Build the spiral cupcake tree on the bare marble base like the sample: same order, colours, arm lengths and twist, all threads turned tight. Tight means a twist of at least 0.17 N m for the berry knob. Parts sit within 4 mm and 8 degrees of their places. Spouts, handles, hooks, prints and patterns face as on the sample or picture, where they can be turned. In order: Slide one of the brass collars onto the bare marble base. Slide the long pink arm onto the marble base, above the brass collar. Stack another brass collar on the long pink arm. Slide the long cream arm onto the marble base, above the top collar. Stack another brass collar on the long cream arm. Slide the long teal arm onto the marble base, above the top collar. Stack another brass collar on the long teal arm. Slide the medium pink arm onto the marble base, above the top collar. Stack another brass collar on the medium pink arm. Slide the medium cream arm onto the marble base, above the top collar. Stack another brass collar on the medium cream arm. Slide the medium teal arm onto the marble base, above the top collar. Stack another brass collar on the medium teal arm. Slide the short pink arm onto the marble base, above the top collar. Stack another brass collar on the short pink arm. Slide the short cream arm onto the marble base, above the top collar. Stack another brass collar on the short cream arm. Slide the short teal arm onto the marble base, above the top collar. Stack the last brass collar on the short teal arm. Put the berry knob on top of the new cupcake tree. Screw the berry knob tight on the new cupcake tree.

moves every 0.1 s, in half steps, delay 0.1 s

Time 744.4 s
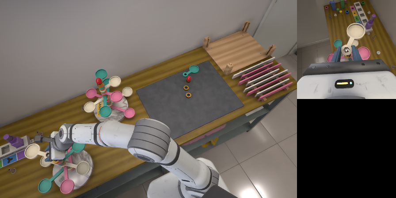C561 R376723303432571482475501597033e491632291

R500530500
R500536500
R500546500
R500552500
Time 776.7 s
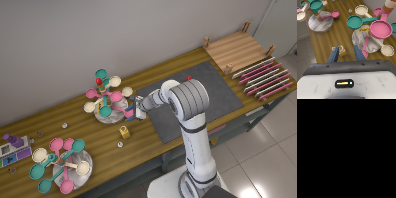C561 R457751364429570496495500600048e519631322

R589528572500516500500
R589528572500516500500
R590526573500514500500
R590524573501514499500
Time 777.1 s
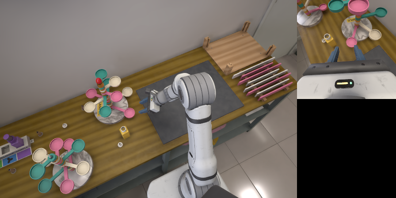C561 R474757378429570503505501600048e527635331

R592522571501514499500
R590520570501516499500
R590518573500516500500
R590518573500516500500
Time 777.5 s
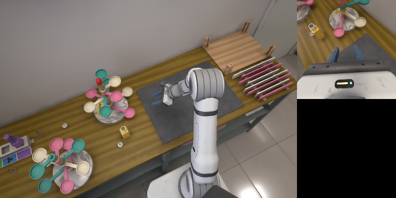C561 R493761393430570510515500599048e536640339

R590518573500514500500
R592518571500514500500
R592518571501514499500
R592520571501516499500
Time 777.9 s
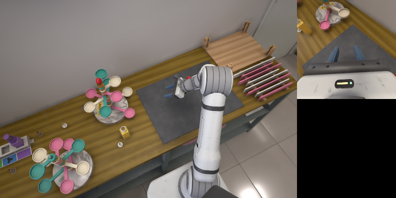C561 R508765406431570516523501597048e546647346

R589524572500516500500
R589530572500514500500
R587536570500514500500
R577546561501512499500
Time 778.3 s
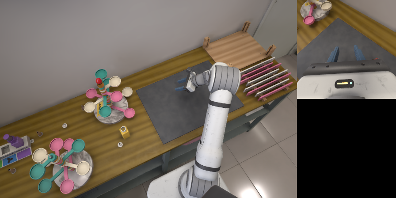C561 R526769420433570523533501594048e556655353

R564556549501512499500
R538558529
R518550513
R503534503
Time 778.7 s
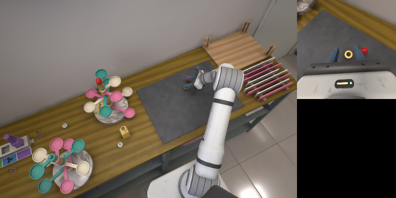C561 R542780432435570529541500591048e564667359

R500520500
R500510500
hold
hold
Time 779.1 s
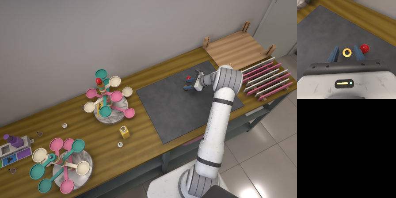C561 R542786432435570529541500591048e564670361

hold
R500514500
R500530500
R499540499
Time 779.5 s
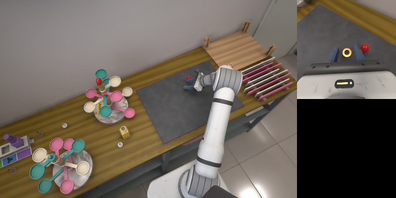C561 R542787433435571529541500591048e564671361

R500536500
R500526500
R501518499
R500508500
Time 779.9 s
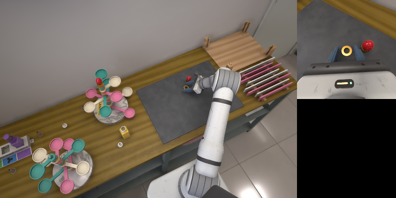C561 R542794433435571529541500591048e565676364

hold
hold
R500500500500500500479
hold
hold
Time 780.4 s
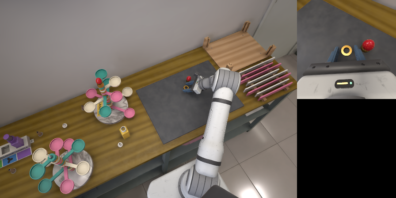C561 R542795433435571529541500591048e565677364

hold
hold
hold
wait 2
R500478497
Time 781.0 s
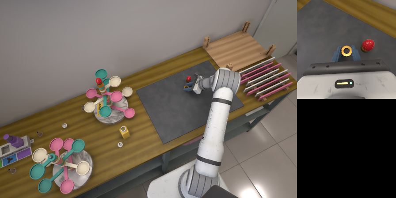C561 R542794433435571529541500591032e565677364

R498454496
R485430487500498500500
R467422473499496501500
R442426456500492500500
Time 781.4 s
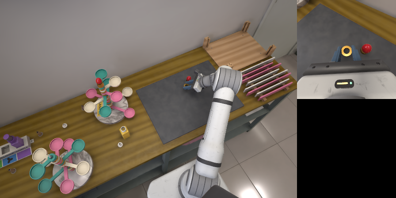C561 R541787432435571529541500591031e564671361

R425438443500490500500
R413452433500490500500
R410460430499488501500
R408466429499488501500
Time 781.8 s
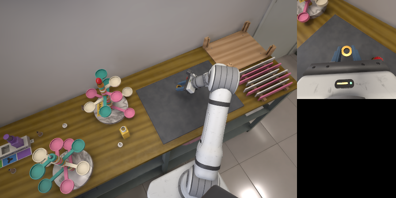C561 R525773419434571525535500594031e556657354

R408468429499488501500
R407472427500488500500
R407472427500488500500
R407472427500488500500
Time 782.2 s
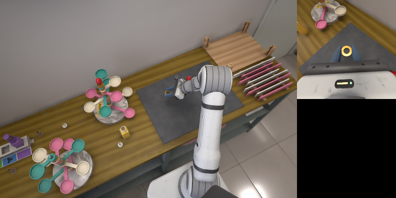C561 R507767405432571519527500596031e545647347

R408472429499488501500
R407472427500488500500
R408472429500488500500
R407470427500488500500
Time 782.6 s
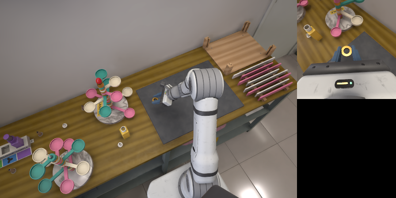C561 R488762391431571514520500598031e535640339

R410468427499488501500
R410466427499488501500
R410464430499488501500
R410462430500488500500
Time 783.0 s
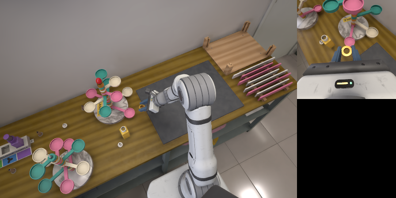C561 R470756376430571508512501599031e526634329

R411462428500488500500
R411458428501488501500
R411456431500488503500
R413456433499488501500
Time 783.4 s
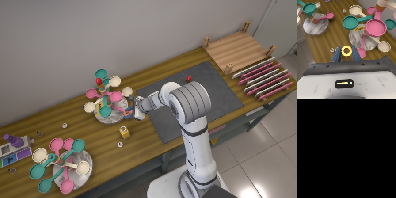C561 R455749364430571503505500600031e519629317

R414454431499488501500
R414452431500488500500
R414450431500490500500
R416450432500490500500
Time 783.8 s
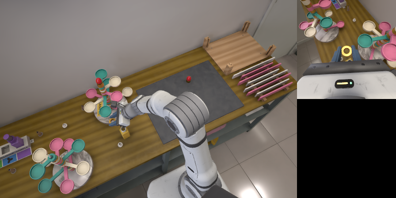C561 R435739348430571497496500600031e515626307

R414448434499488501500
R416448432499488501500
R416448432500488500500
R416448432501488501500
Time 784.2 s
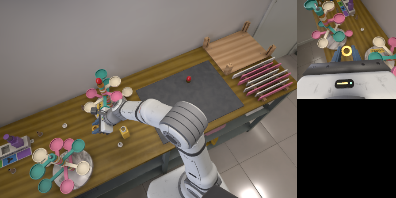C561 R418729335430571491488501599031e513624299

R414448431500488503500
R414450434499490501500
R413452433500490500500
R411456431500488500500
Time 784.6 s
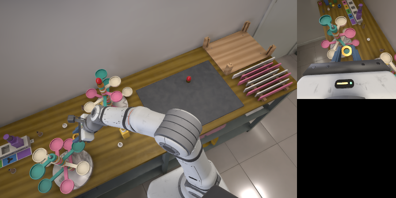C561 R401719321431571486481500598031e509624294

R411462431499488501500
R411478434499490501500
R417496439499492501500
R440518457500494500500
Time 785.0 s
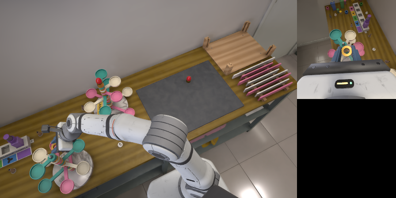C561 R383713308432571481473500596031e501627291

R465532476
R487530494
R496520499
hold
